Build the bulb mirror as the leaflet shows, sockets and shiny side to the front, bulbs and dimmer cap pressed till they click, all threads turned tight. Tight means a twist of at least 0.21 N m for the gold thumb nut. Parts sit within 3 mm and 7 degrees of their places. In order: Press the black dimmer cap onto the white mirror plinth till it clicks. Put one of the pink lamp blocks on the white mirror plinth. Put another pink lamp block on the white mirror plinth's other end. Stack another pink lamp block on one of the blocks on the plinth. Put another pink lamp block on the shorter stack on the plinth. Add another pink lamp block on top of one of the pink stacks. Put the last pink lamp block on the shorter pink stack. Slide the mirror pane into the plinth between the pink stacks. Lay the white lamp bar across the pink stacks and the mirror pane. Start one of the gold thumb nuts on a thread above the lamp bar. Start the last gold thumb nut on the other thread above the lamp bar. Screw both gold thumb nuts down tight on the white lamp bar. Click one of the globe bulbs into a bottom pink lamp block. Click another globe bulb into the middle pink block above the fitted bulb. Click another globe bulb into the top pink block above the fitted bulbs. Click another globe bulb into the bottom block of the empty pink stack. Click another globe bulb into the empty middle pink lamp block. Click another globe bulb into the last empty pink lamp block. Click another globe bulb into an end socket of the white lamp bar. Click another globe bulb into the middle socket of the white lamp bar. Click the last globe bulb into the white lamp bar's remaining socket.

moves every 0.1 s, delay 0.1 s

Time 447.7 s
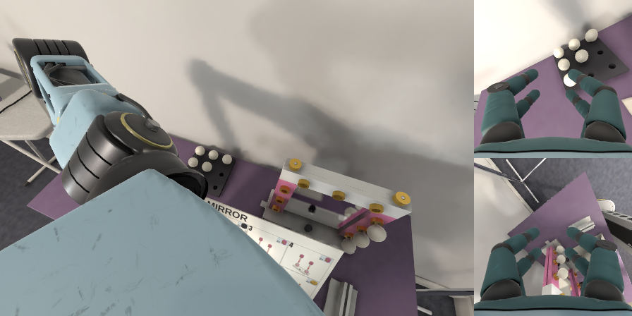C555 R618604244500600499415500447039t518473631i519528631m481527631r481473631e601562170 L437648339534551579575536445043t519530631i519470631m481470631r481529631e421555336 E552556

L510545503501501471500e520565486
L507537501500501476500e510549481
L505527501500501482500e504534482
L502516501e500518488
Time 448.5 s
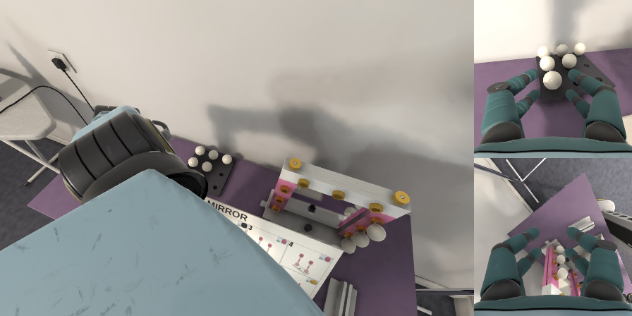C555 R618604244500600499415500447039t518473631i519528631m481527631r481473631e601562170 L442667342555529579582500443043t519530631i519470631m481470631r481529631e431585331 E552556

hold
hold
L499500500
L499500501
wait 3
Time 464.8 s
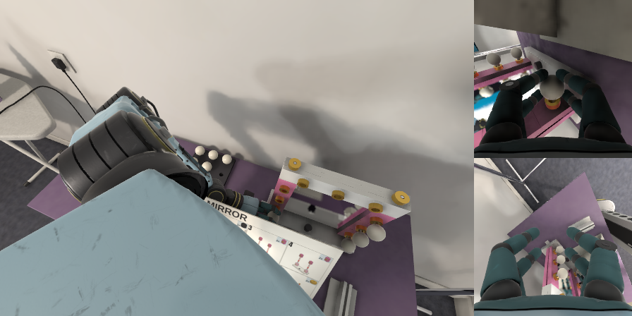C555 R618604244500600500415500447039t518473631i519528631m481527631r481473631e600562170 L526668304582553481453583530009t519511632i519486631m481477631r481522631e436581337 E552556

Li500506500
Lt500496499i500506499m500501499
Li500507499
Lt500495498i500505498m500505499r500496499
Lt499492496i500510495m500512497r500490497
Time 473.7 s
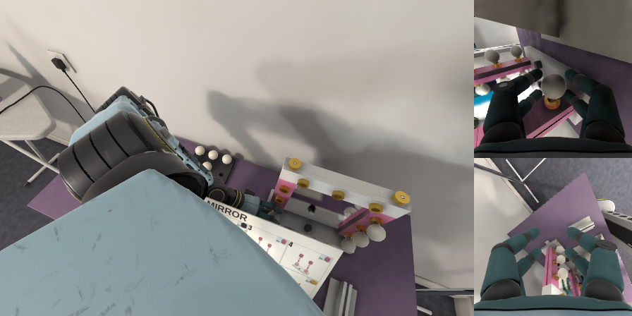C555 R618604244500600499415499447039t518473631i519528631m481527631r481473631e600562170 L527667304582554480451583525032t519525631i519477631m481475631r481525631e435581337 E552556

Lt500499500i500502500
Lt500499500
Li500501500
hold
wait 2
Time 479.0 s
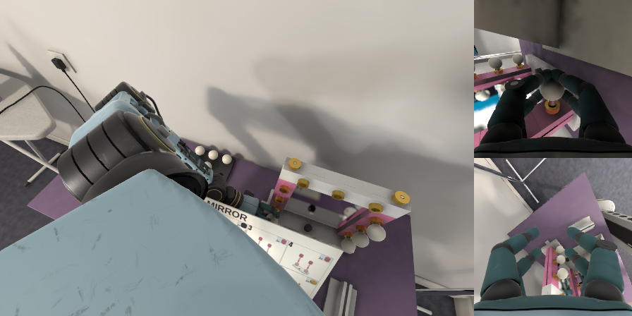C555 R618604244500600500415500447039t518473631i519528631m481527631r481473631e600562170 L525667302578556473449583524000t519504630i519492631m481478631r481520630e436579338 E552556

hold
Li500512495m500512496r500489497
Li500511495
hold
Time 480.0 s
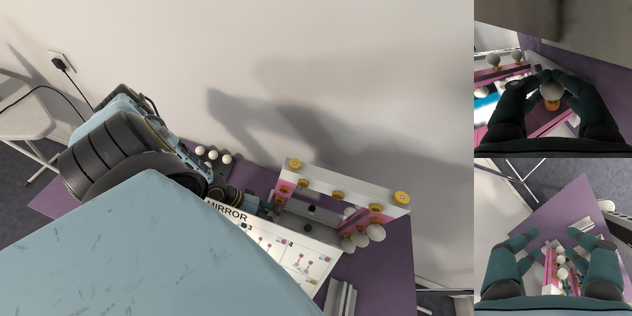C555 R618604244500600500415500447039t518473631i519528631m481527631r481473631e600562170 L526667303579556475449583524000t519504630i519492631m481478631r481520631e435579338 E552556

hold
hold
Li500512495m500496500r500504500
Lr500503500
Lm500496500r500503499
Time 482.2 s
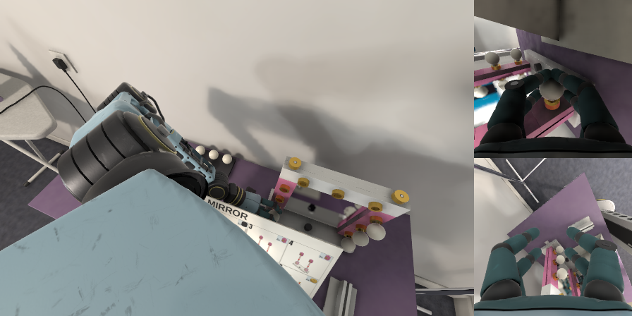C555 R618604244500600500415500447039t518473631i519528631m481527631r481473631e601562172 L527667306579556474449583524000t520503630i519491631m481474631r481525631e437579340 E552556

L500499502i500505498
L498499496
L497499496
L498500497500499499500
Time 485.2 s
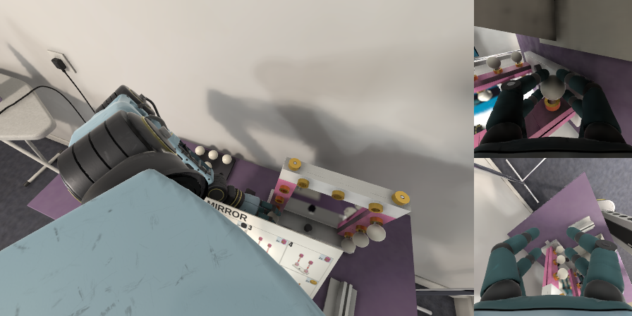C555 R618604244500600500415500447039t518473631i519528631m481527631r481473631e600562170 L526668304580555475452582531008t519511631i519487631m481478632r481522631e435580337 E552556

Lt500494500i500506500
Li500506500
L499499500t500497498i500505498m500505499r500497499
Lt500494496i500510494m500511496r500490497
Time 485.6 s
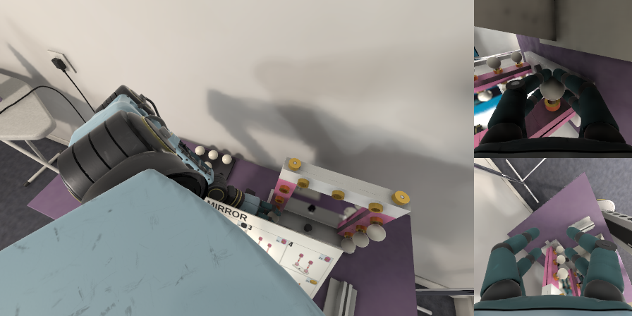C555 R618604244500600500415500447039t518473631i519528631m481527631r481473631e600562170 L526668304580555475452582531000t519507632i519491632m481478632r481522631e435580338 E552556

Lt499490495i500515492m500517494r500484495
Lt499490495i500516492m500518494r500483495
Lm500517494
Lt500494497i500510495m500512496r500489497
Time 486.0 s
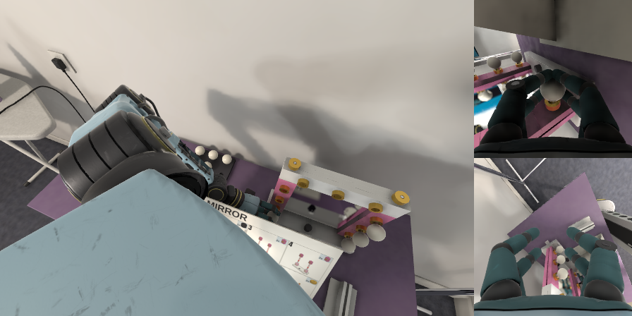C555 R618604244500600500415500447039t518473631i519528631m481527631r481473631e600562170 L526667304580555475452582531000t519505630i519493630m481480631r481520631e435580338 E552556

Lt500493497i500511495m500514496r500488496
Lt500492496i500514493m500516494r500485495
L500499500t499491496m500517494
L500499500499499500500
L500499500498498501500
L500498500497498501500
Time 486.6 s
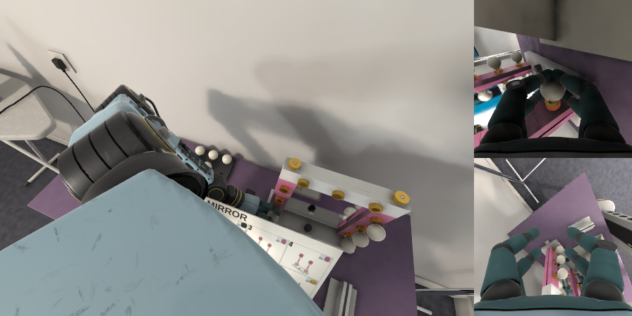C555 R618604244500600500415500447039t518473631i519528631m481527631r481473631e600562170 L526667304580555475452582530000t519505630i519493630m481480631r481520631e435580338 E552556

L500498500497498501500
L500498501498498501500t500493497i500512494m500515495r500487496
L500499501498498501500t500494497i500511495m500513496r500489496
L500499501498498501500
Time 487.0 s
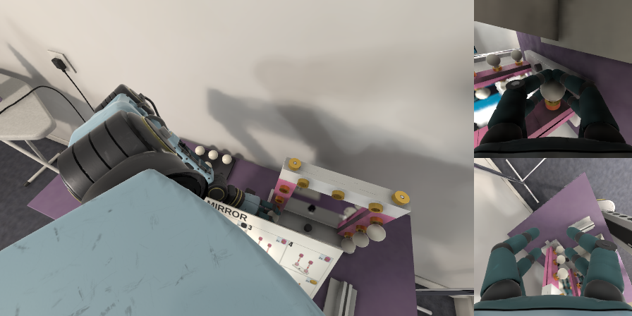C555 R618604244500600500415500447039t518473631i519528631m481527631r481473631e600562170 L526667304579556476450583526000t519505630i519493630m481480631r481520631e435580338 E552556

Lt499493496i500512494m500515495r500487495
L500499500499499500500t499492496i500514493m500516494r500485495
Lt499491496m500517494r500484495
hold
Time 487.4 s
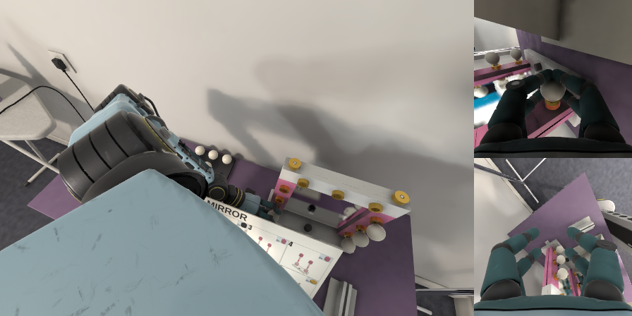C555 R618604244500600500415500447039t518473631i519528631m481527631r481473631e600562170 L526667304579556476449583524000t519505630i519493630m481480631r481520631e435580338 E552556

hold
Lt500492497m500496500r500504500
Lr500503500
Lr500503499
Lm500497499r500503499
Lm500496500r500504500
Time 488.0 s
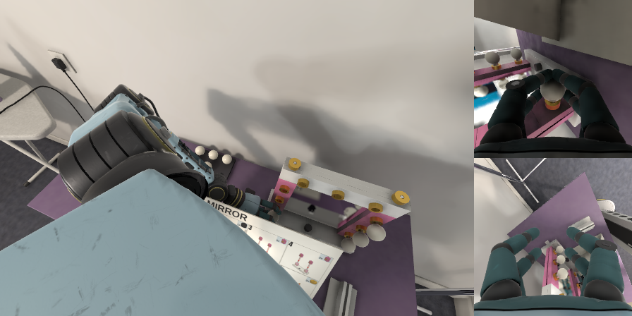C555 R618604244500600500415500447039t518473631i519528631m481527631r481473631e600562170 L526667304579556476449583524000t519505630i519493630m481476631r481523631e435580338 E552556

Lm500496500r500505500
Lr500503501
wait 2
L500499502r500501500
L501499504
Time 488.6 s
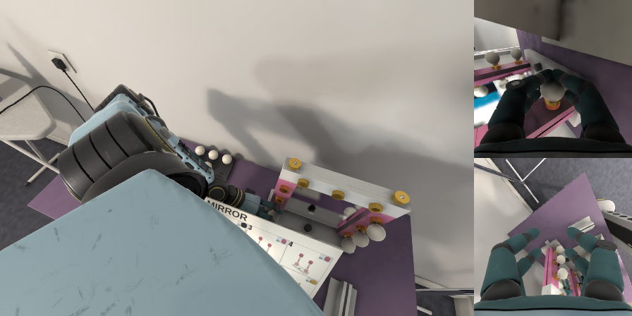C555 R618604244500600500415500447039t518473631i519528631m481527631r481473631e600562170 L526667304579556476449583524000t519505630i519493630m481472631r481528631e435580338 E552556

L502499505
L502500507t499492496
L503500508
L504500510i500509496
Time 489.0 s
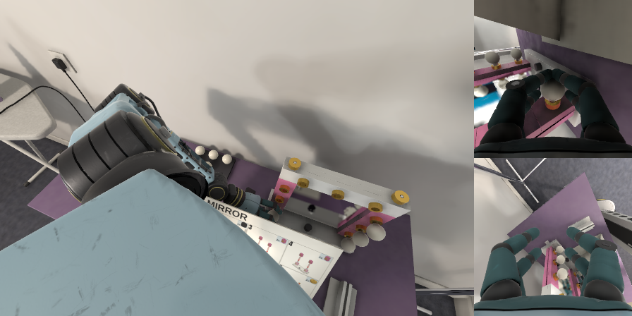C555 R618604244500600500415500447039t518473631i519528631m481527631r481473631e601562171 L526667305579556475449583524000t520505630i519493630m481472631r481529631e436579339 E552556

L504499511
L504499512
L505499513t499495498
hold
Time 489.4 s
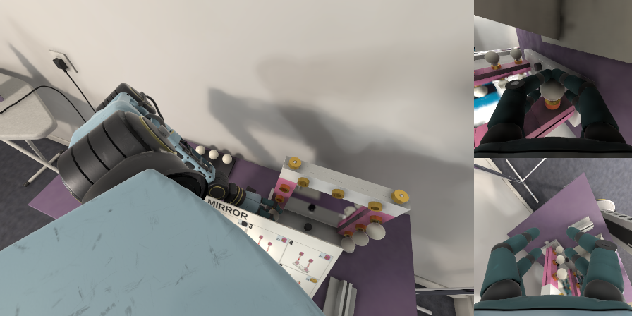C555 R618604244500600500415500447039t518473631i519528631m481527631r481473631e601562172 L527667306579556475449583524000t520504630i519492631m481472631r481529631e437579340 E552556

L505499513i500506497
hold
hold
Lt499496498
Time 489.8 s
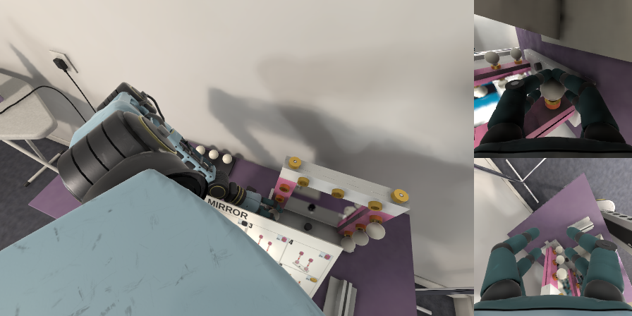C555 R618604244500600500415500447039t518473631i519528631m481527631r481473631e601562172 L527667307579556475449582524000t520505630i519492631m481472631r481529631e437579340 E552556

hold
L504499512t499497499i500505498
L501499506t500499499i500502499
L499499501t500501500i500499500m500499500r500501500
L499499499t500503500i500497500m500496500r500504500
Lt499505500i500494500m500494500r500506500
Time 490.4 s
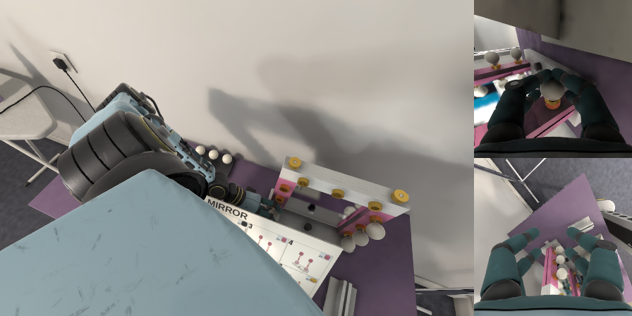C555 R618604244500600500415500447039t518473631i519528631m481527631r481473631e601562172 L527667306579556475449583524000t520505630i519492631m481472631r481529631e436579339 E552556

Lt499524500i500479500m500488500r500512500
Lt498526499i500477499m500493500r500507500
Lt499520499i500478499m500499500r500501500
L499500499t499504500i500493500m500505500r500499500
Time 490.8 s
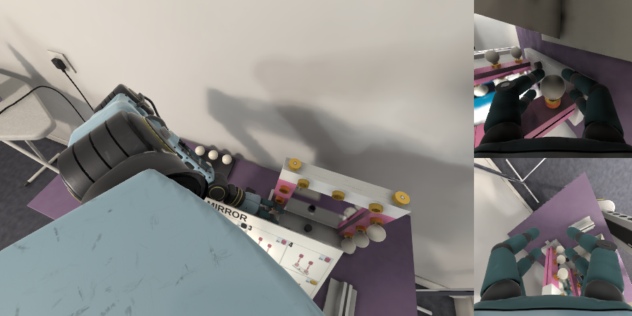C555 R618604244500600499415499447039t518473631i519528631m481527631r481473631e600562170 L526667305579556476449583524033t519525631i519476631m481463631r481536631e435579337 E552556

Lt500497501i500502501m500508500
Lm500508500
Li500504500
hold
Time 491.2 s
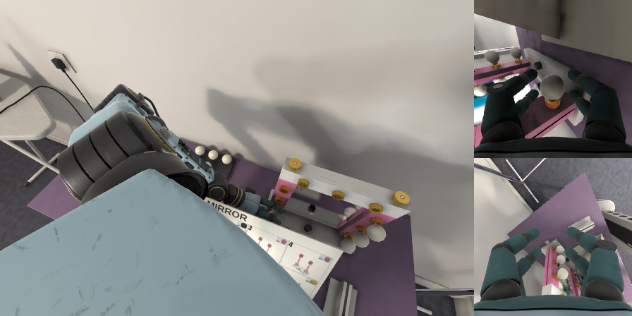C555 R618604243500600499415500447039t518473631i519528631m481527631r481473631e600562170 L526667305579556476449583524042t519529631i519470631m481469631r481535631e435579337 E552556

hold
Li500501500r500498500
Lr500495500
Lr500492500
Lr500494500
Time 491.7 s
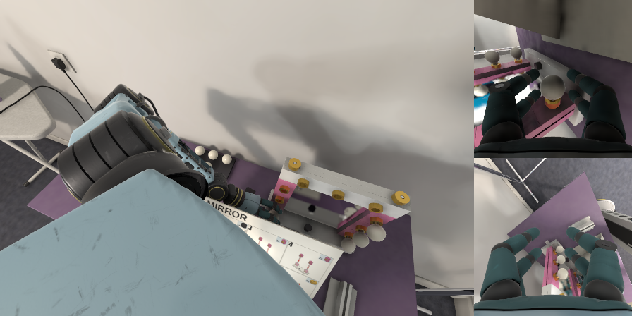C555 R618604244500600499415500447039t518473631i519528631m481527631r481473631e600562170 L526667305579556476449583524039t519528631i519472631m481472631r481533631e435579337 E552556

hold
hold
L490492501t500501500i500498500m500499500r500501500
L479485505r500501500
L466479515498502499500
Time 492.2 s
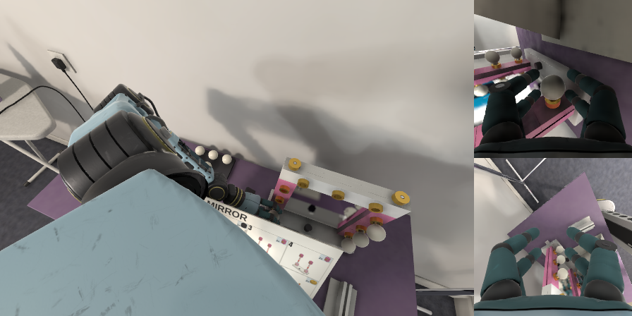C555 R618604243500600499415500447039t518473631i519528631m481527631r481473631e600562170 L526666305579556476449583524040t519528631i519472631m481472631r481528631e434579338 E552556

L459478525495503498500
L452480532490499497500
L449485532486493496500
L450491528483485494500
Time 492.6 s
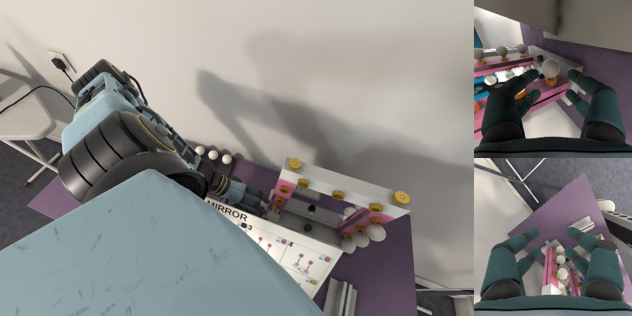C555 R618604243500600500415500447039t518473631i519528631m481527631r481473631e600562170 L513659312580553473451584520042t519529631i519471631m481471631r481529631e430565340 E552556

L454495524482478492500
L457498521482474491500
L458499521482473490500
L459499520482474488500
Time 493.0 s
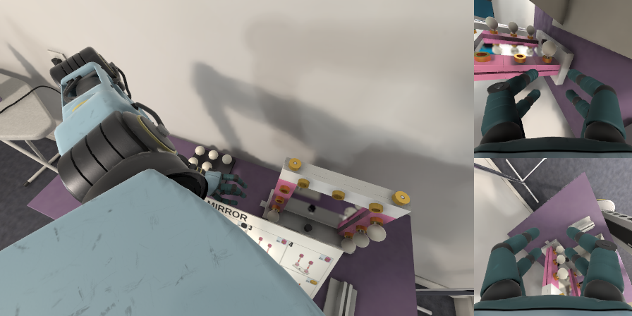C555 R618604243500600500415500447039t518473631i519528631m481527631r481473631e601562170 L499656321587544479454589496042t519529631i519471631m481471631r481529631e426560339 E552556

L459499520481475487500
L459500519480475487500
L459500517479475488500
L460500515479475489500e502519495
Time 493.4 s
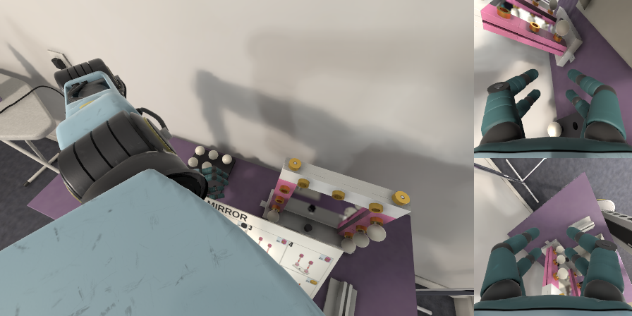C555 R618604244500600500415500447039t518473631i519528631m481527631r481473631e601562170 L484656330596528501475588460042t519529631i519471631m481471631r481529631e426565338 E552556

L461500514479475489500
L463500513480475490500
L464501511479475490500
L465502509479474491500
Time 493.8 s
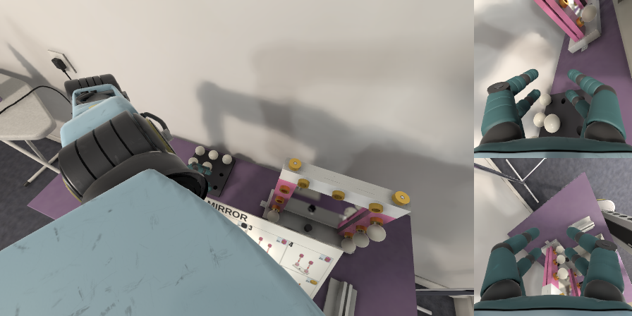C555 R618605244500600499415500447039t518473631i519528631m481527631r481473631e601562170 L470656336595519523501576435042t519529631i519471631m481471631r481529631e426571336 E552556

L466502509479474490500
L469504510480474490500
L471505512480474489500
L476507514479475489500
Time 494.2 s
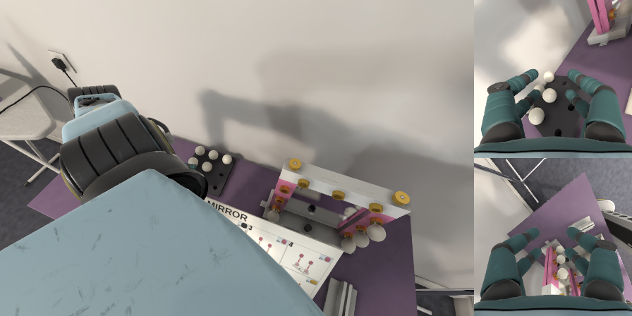C555 R618605244500600499415500447039t518473631i519528631m481527631r481473631e601562170 L459656340587518546529556423042t519529631i519471631m481471631r481529631e425574333 E552556

L480510517478476489500
L485513521477476489500
L489515523478477490500
L492515523479478490500
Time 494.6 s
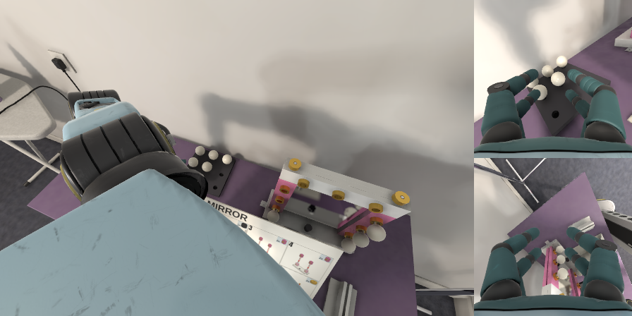C555 R618605244500600499415500447039t518473631i519528631m481527631r481473631e601562170 L451660347573522564557530424042t519529631i519471631m481471631r481529631e424575332 E552556

L494514522482480491500
L495512518486483492500
L496509513490487494500
L498505506494492496500
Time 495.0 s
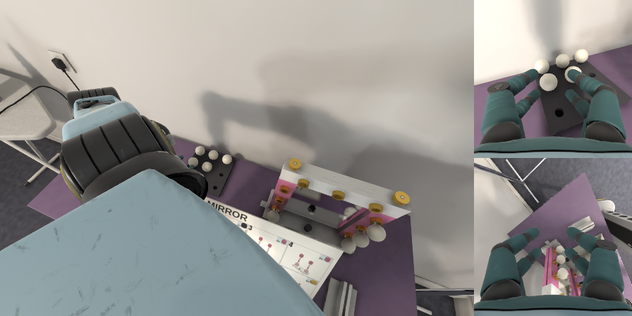C555 R618605244500600499415500447039t518473631i519528631m481527631r481473631e601562170 L449665355559531574577506436042t519529631i519471631m481471631r481529631e425575333 E552556

L499502502
hold
hold
hold
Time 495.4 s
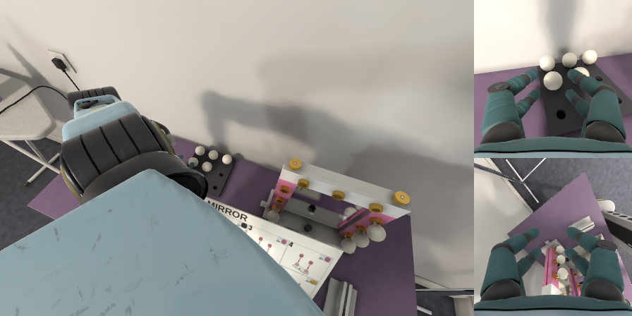C555 R618605244500600499415500447039t518473631i519528631m481527631r481473631e601562170 L448667357555533577581500441042t519529631i519471631m481471631r481529631e425575333 E552556

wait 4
L503504504502500499500
L507509510504500497500
L510512513505500496500e510521496
L510513514505500496500
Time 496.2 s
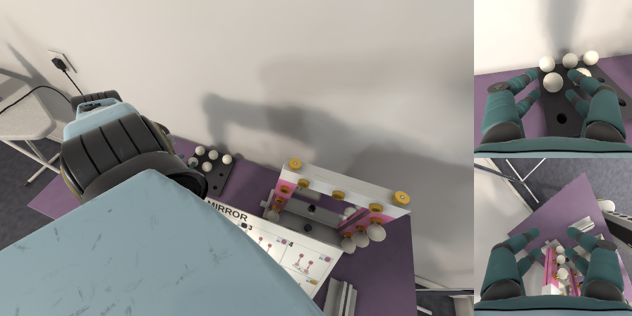C555 R618605244500600499415500447039t518473631i519528631m481527631r481473631e601562170 L450668359556530577581500441042t519529631i519471631m481471631r481529631e425577333 E552556

L509512512505499496500
L508510510504499497500
L505506506
hold
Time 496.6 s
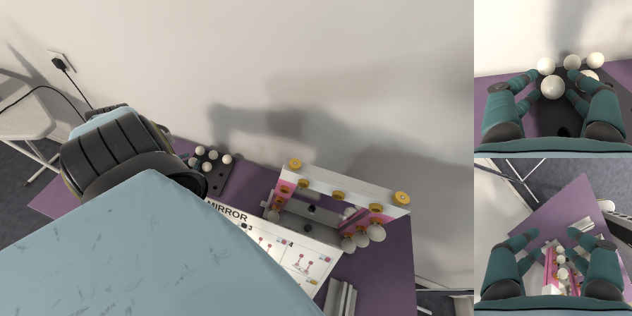C555 R618605244500600499415500447039t518473631i519528631m481527631r481473631e601562170 L453672363557523579581500442042t519529631i519471631m481471631r481529631e429584330 E552556

hold
hold
Lt500495500i500505500m500505500r500495500
hold
Lt500495500m500505500r500495500
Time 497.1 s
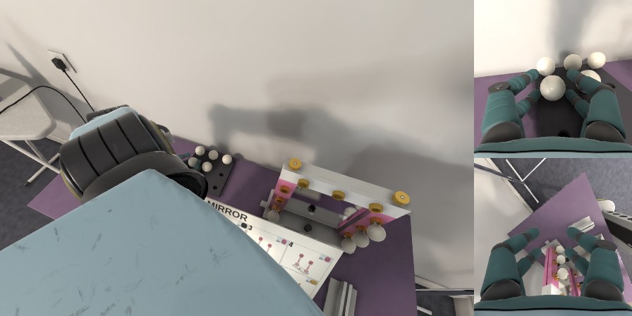C555 R618605244500600499415500447039t518473631i519528631m481527631r481473631e601562170 L453673364557523579581500442040t519528631i519471631m481472631r481528631e429585330 E552556

Lt500495500i500505500m500505500r500495500
Lt500495500m500505500r500495500
Lt500495500i500504500m500505500r500495500
Lt500495500i500504500m500502500r500498500
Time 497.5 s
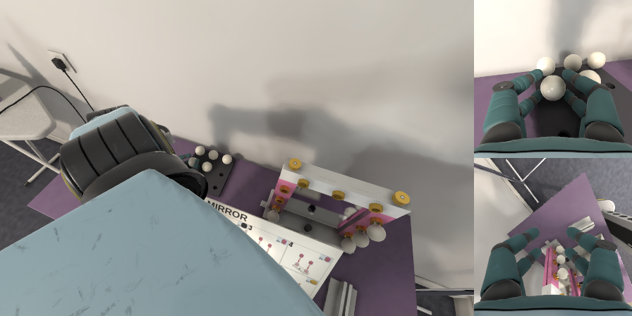C555 R618605244500600499415500447039t518473631i519528631m481527631r481473631e601562170 L453673364557523579581500442026t519520631i519478631m481478631r481522631e429585330 E552556

Lt500496500i500504500m500499500r500500499
Lt500495500i500504500r500500499
Lt500496500i500504500
Lt500495500i500504500
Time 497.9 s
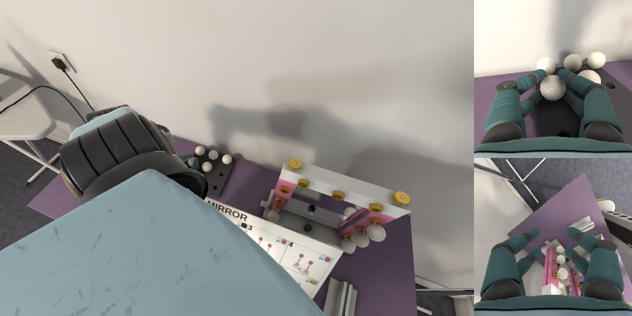C555 R618605244500600499415500447039t518473631i519528631m481527631r481473631e601562170 L453673364557523579581500442016t519514631i519482631m481478631r481522631e429585330 E552556

Lt500495500i500504500r500501500
Lt500495500i500504500
Lt500495500i500504500
Lt500495500i500505500
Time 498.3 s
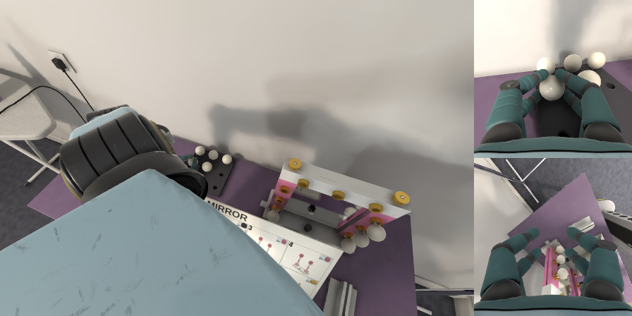C555 R618605244500600499415500447039t518473631i519528631m481527631r481473631e601562170 L453673364557523579581500442007t519510631i519486631m481477631r481523631e429585330 E552556

Lt500498499i500503499m500504499r500498500
Lt500495497i500508497m500511497r500491498
Lt500492495i500513494m500516495r500485496
Li500511495r500487496
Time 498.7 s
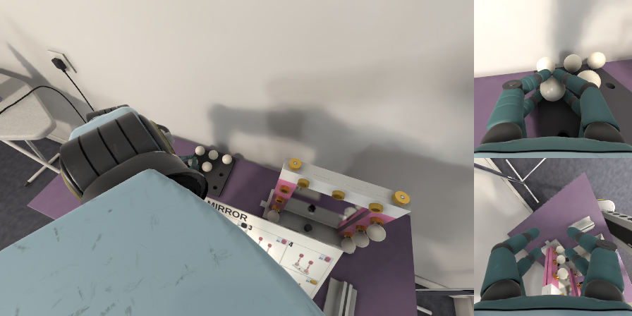C555 R618605244500600499415500447039t518473631i519528631m481527631r481473631e601562170 L453673364557523579581500442000t519506630i519490630m481479631r481521631e429585330 E552556

Lt499495498i500507496m500512496r500490497
Lt499495498i500508496m500513496r500488496
Lt499494497i500510495m500515495r500486495
Lm500516494
hold
L499498499
L499486499
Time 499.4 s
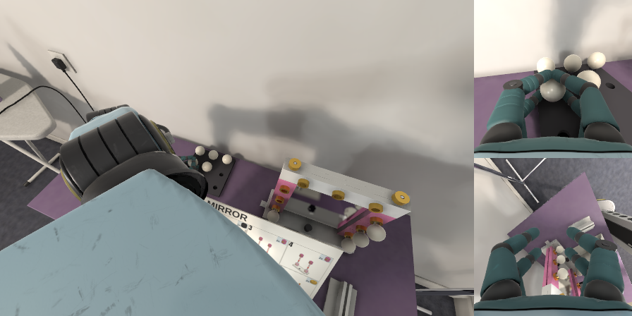C555 R618605244500600499415500447039t518473631i519528631m481527631r481473631e601562170 L453673364557523579581500442000t519505629i519492629m481480631r481520630e429585330 E552556

L500472498501501500500t500495498i500508496m500513495r500488496
L506460493505505502500t500497499i500505498m500511497r500491497
L513456486511511504500t500496498i500507497m500512496r500489497
L522460477517517506500t499495497i500509496m500514495r500487496
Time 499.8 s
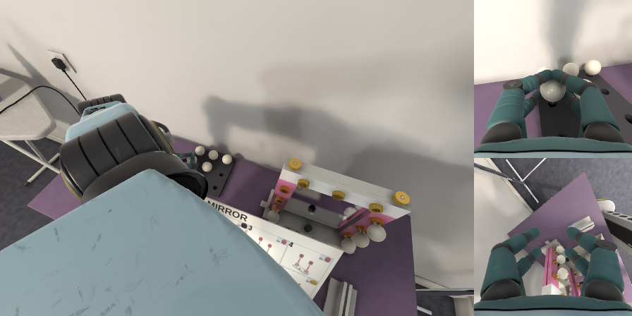C555 R618605244500600499415500447039t518473631i519528631m481527631r481473631e601562170 L454665363558522579581501441000t519505629i519492629m481480631r481520630e427578333 E552556

L527466471522521506500t499493497i500510495m500516494r500486495
L530472469525523506500
L530476469527525506500t500494497
L528481471526526506500
